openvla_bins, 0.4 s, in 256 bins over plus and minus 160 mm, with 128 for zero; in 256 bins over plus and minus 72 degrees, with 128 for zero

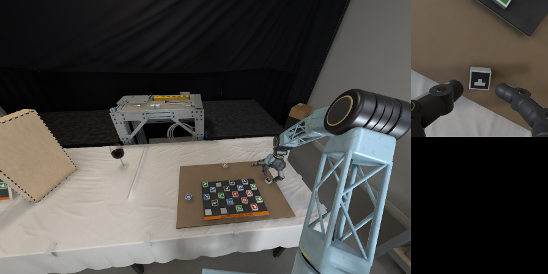R 428 257 974, 0 82 58, -57 -48 67, 42, tips 0 -34 176, 30 125 157, 0 32 178, -30 124 157. Base. Head 5 35. Camera 1585, 0 -82 -58

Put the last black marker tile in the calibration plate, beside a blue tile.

129 144 141 128 130 130 69 128 128 128 128 128 128 128 127 128 128 128 128 128 128 128 128 128
